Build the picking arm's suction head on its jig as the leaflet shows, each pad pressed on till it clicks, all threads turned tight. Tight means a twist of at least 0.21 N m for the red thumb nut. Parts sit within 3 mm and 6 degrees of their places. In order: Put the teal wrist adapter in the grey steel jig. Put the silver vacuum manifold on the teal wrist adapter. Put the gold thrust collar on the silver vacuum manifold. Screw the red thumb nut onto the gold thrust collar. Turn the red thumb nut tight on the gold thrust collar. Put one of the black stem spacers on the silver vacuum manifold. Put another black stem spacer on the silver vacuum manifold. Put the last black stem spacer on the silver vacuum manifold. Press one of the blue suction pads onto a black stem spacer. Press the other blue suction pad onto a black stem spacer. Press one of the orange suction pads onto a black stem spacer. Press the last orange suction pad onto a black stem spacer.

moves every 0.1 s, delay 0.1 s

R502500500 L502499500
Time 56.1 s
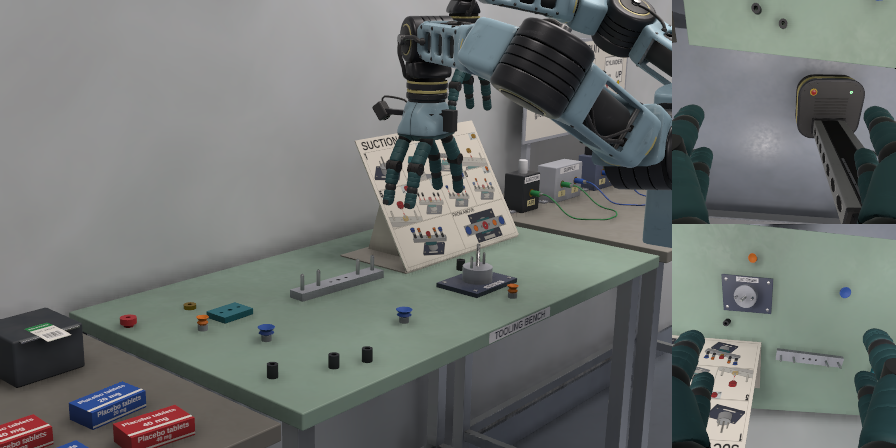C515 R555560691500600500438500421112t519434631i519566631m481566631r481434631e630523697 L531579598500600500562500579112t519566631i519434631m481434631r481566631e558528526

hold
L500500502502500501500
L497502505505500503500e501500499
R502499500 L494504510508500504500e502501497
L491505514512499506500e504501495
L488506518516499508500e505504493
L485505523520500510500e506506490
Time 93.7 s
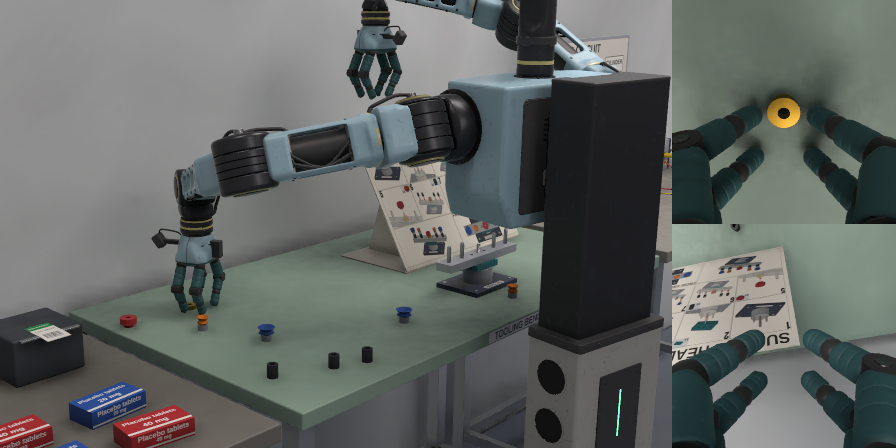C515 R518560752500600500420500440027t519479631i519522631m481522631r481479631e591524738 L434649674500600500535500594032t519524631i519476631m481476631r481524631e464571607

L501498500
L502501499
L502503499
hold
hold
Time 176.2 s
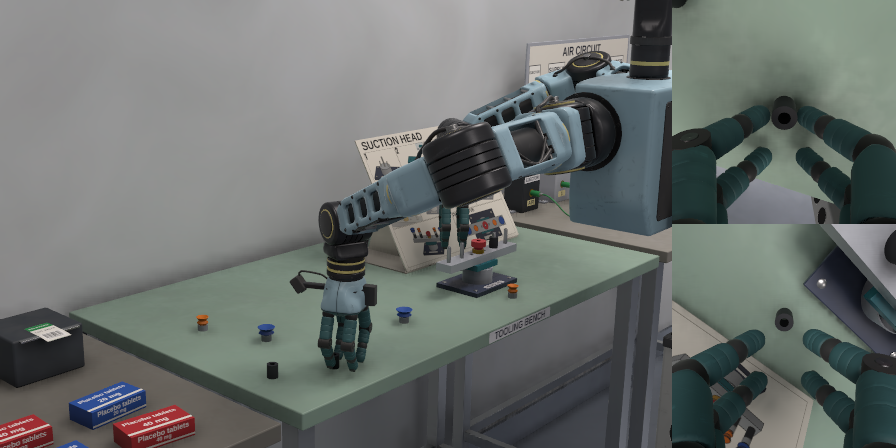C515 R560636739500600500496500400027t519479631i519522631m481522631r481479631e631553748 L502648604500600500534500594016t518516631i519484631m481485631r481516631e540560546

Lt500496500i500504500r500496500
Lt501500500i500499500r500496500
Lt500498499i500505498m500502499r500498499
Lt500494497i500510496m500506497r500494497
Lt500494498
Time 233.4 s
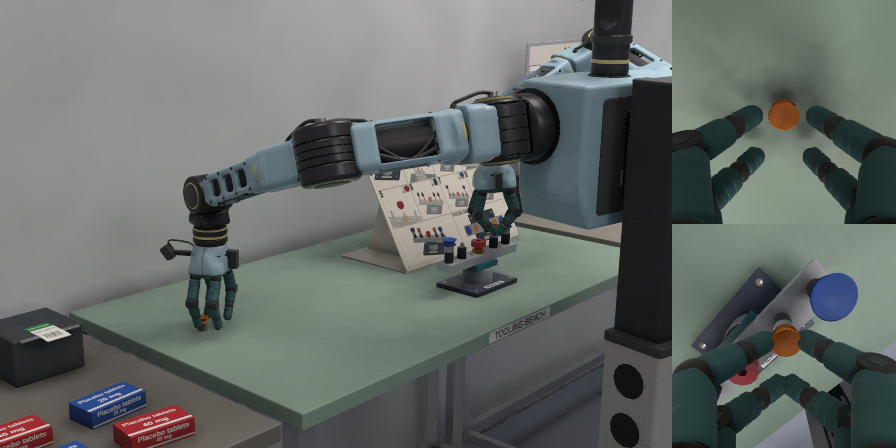C515 R578625718507600500600493503013t519487629i519516630m481505627r481496626e638540750 L444647647500600500524500597030t519524631i519477631m481477631r481523631e496565596

hold
hold
hold
L503499499
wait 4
Rt500514493i500476488m500484490r500516490 Lt500489500i500512500m500512500r500488500
Rt500499500i500499500m500501500r500501500
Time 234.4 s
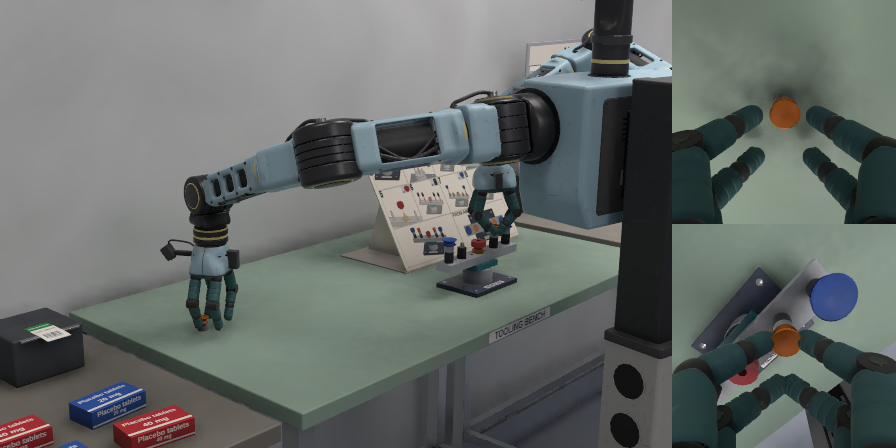C515 R578625718507600500600493503013t519487629i519516630m481505627r481496626e638540750 L445647647500600500524500597030t519523631i519477631m481477631r481523631e496565595

Rt500498500i500502500m500502500r500498500 Lt500489500i500511500m500511500r500489500
Rt500496500i500504500m500504500r500496500 Lt500493497i500512495m500511495r500488495
Rt500490501i500510500m500513502r500485502 Lt500482490i500529483m500525485r500475485
Rt500486501i500511500m500516503r500483503 Lt500476485i500539473m500532477r500468476
Rt500491501i500507500m500515503r500484503 Lt500477487i500536477m500524483r500476482
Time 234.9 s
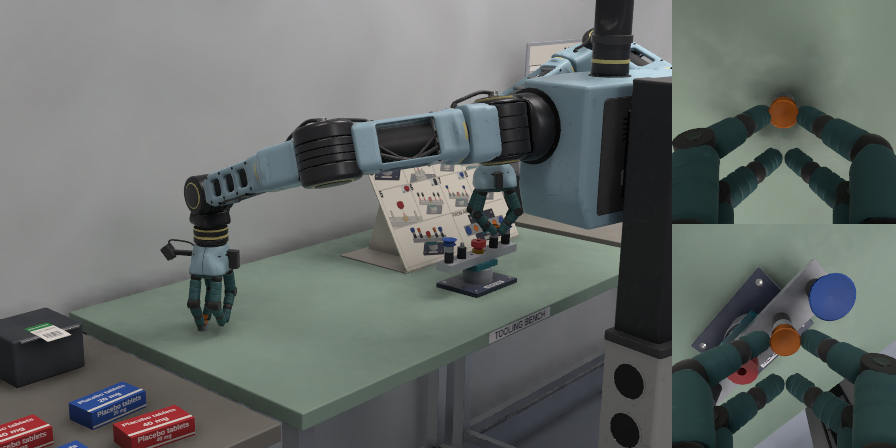C515 R578624718507600500600493503028t519479630i519523631m481514628r481487628e638540750 L445647647500600500524500597014t519515630i519485631m481494627r481505627e496565595

Rt500496501m500510502r500489502 Lt500474485i500539472m500528479r500472479
Rm500506501 Lt500480490i500533479m500522485r500479485
Rm500504501r500496501 Lt500485494i500525486m500514492r500486492
R502496500 L501495499t500489496i500520490m500509495r500492495
R503490500 L501490499
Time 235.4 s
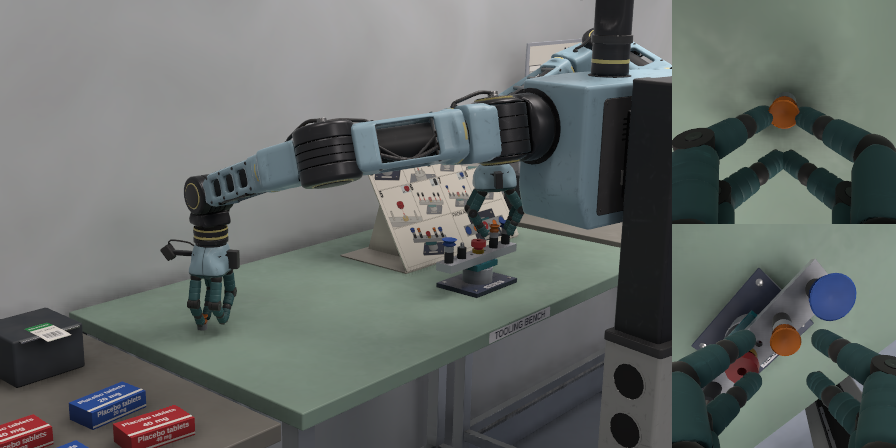C515 R578624718507600500600493503040t519472631i519528631m481527631r481473631e638540750 L445647647500600500524500597013t519515630i519485631m481495627r481505627e496565595

R508484504 L506484502r500491495
R517480510500500501500r500499500 L516481506500499500500
R530478520 L530479513500498500500
R543479530500500502500e560493504 L545478520500497500500t500487495i500523489m500511494r500488494
R555482538500500502500e575499501 L556478525500496500500t500484493i500527485m500515491r500484491
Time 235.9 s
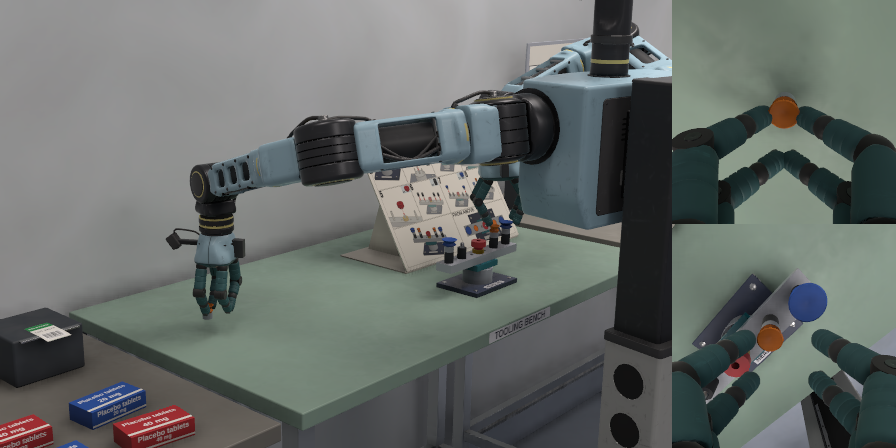C515 R584617722505600500600495503040t519472631i519528631m481528631r481472631e651537751 L450640649500600500523500597014t519515630i519485631m481494627r481506627e497563591

R561486543500500503500e584507495 L564478529500496500500t500481491i500531482m500519488r500480488
R562490542500500503500 L568479530500496499500t500478489i500535478m500523484r500477484
R558496540500500502500 L569480531500496499500t500476487i500538474m500526481r500474481
R549503533500500501500 L570480531500496499500t500473485i500541470m500529477r500471477
R536509524 L570481531500496499500
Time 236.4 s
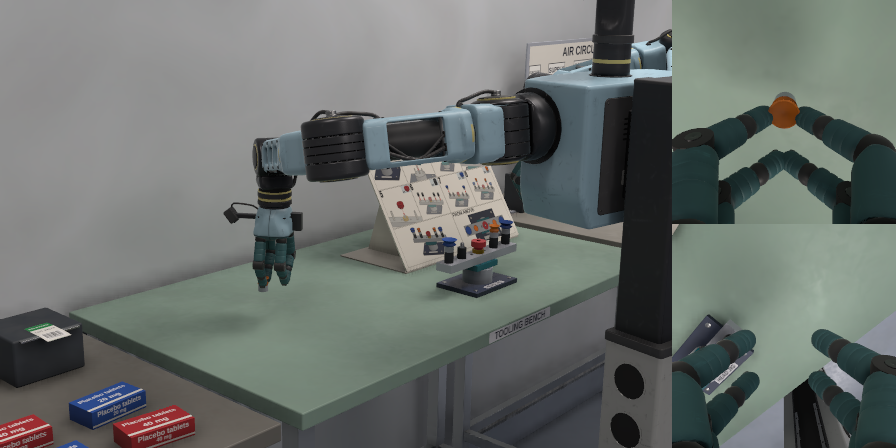C515 R608612740500600500600500503040t519472631i519528631m481528631r481472631e685544747 L477631662499600500517500599013t519514629i519485630m481495626r481505627e498562590

R522511514 L570482531500496499500t500474485
R511508507 L570483531500495498500e489497530
L570484531500495498500
L570484532500495499500
L571484531500496499500
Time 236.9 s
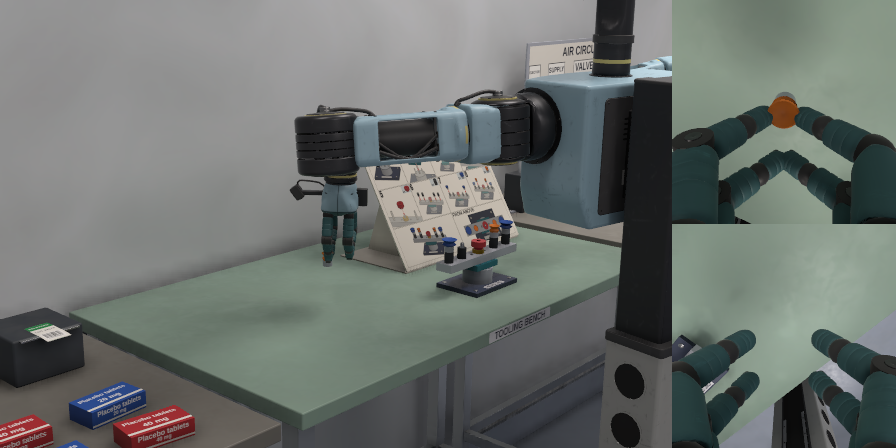C515 R615616745500600500600500503040t519472631i519528631m481528631r481472631e691548745 L505624675499600500510500599012t519514629i519485630m481495626r481505627e494561602

L572484532500496499500
L572484531500496499500
R501500499500500501500 L571485531500496499500e503494569
L571486531500496499500
L571487532501496499500
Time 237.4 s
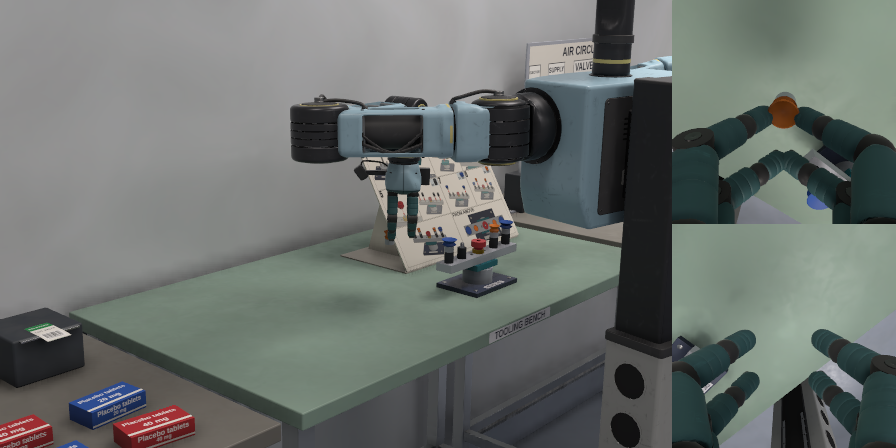C515 R615616745500600500600500503040t519472631i519528631m481528631r481472631e691548745 L535617689499600499504501600012t519514629i519485630m481495626r481505627e493560629

L569489530501496499500
R500499499 L564492528501496499500t500475486i500541468
L554496522500496499500
L541501517
L527503510
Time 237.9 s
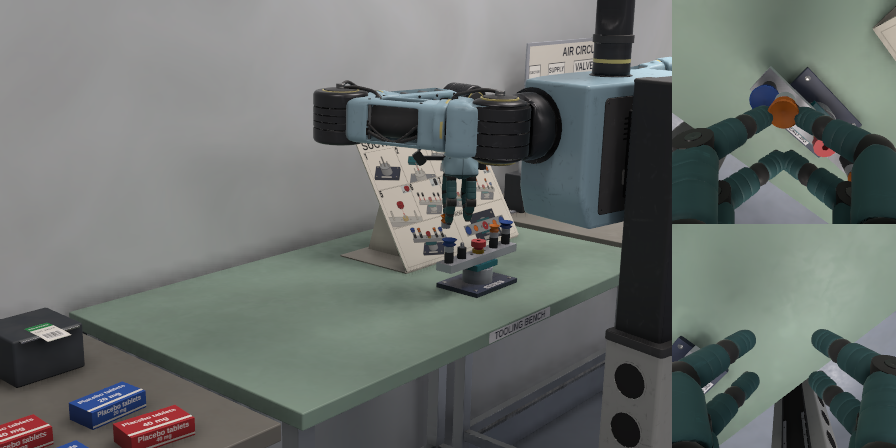C515 R615616745500600500600500503040t519472631i519528631m481528631r481472631e691548745 L561614702499600499499501600012t519514629i519485630m481495626r481505627e503559655

L514503505
Lt500477488i500538472m500526481r500473480
L501500499501500499500t500482492i500532480m500520487r500480487
Lt500488496i500524487m500512494r500488493
Lt500491497i500521490m500508496r500491496
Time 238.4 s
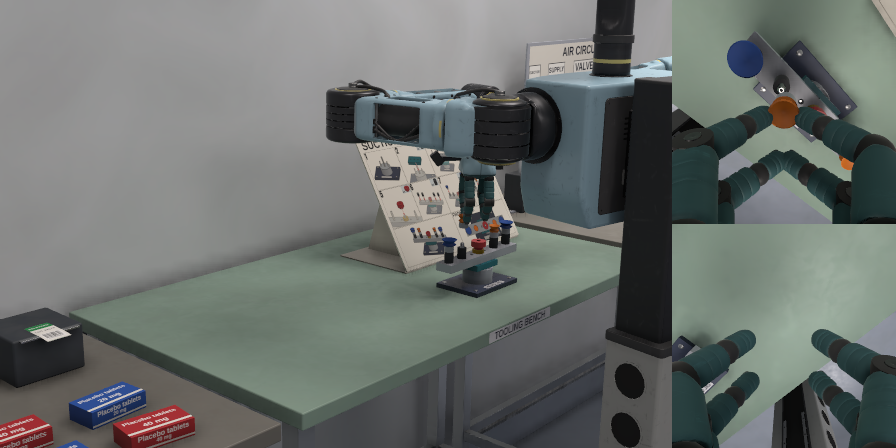C515 R615616745499600500600501503040t519472631i519528631m481528631r481472631e691548745 L566615704500600500498500600013t519514629i519485630m481495626r481505627e505559658

hold
Lt500489496i500520490m500509495r500491495
L499500498
R499499498 L498500498
hold
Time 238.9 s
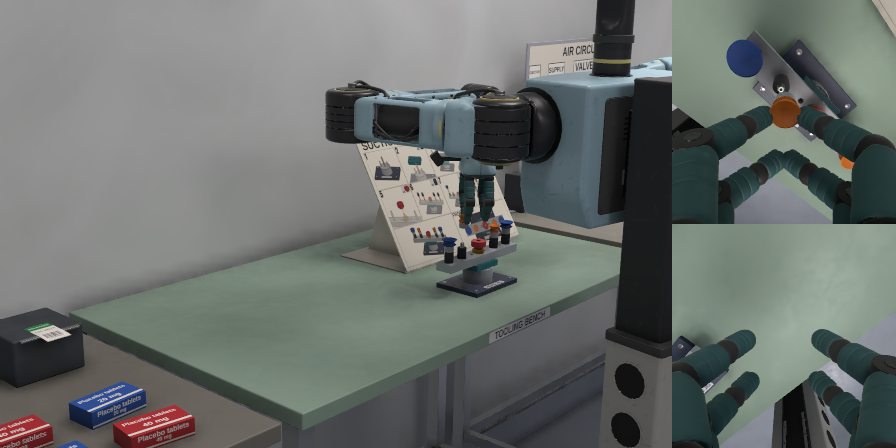C515 R615616745499600500600501503040t519472631i519528631m481528631r481472631e691548745 L566615704500600500498500600014t519516630i519486630m481494627r481506627e505560657

L498500498
L499500498
hold
hold
L500507498
L500515497
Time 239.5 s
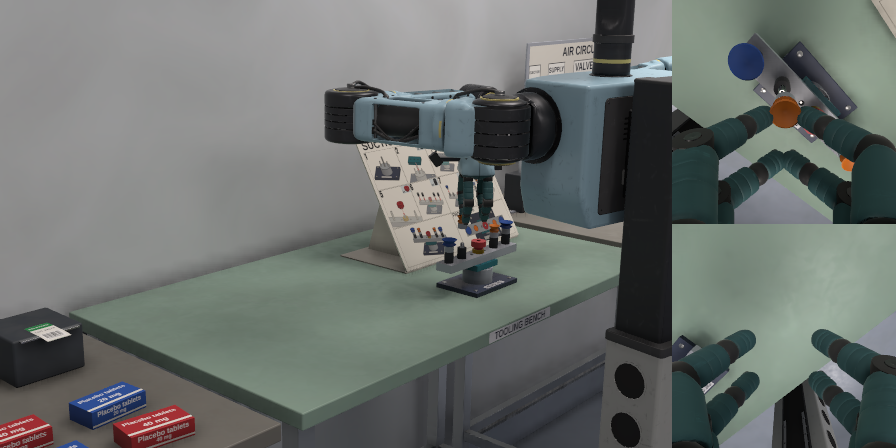C515 R615616745499600500600501503040t519472631i519528631m481528631r481472631e691548745 L565615704500600500498500600014t519516630i519486630m481494627r481506627e505560657

L500520496
L501519497
L501517497
L500514498
hold
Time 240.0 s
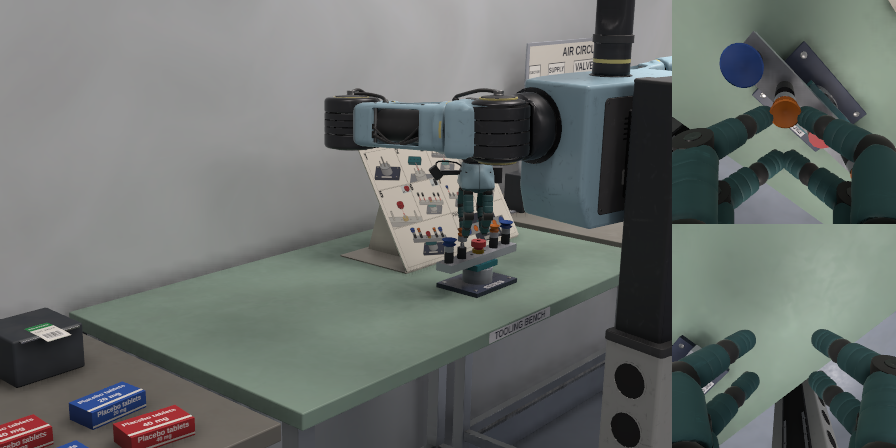C515 R615616745499600500600501503040t519472631i519528631m481528631r481472631e691548745 L566623703500600500498500600014t519516630i519486630m481494627r481506627e505564657

L500504499
hold
hold
Lt500494498i500510496m500505498r500495498
Lt499500500i500499500m500501500r500501500
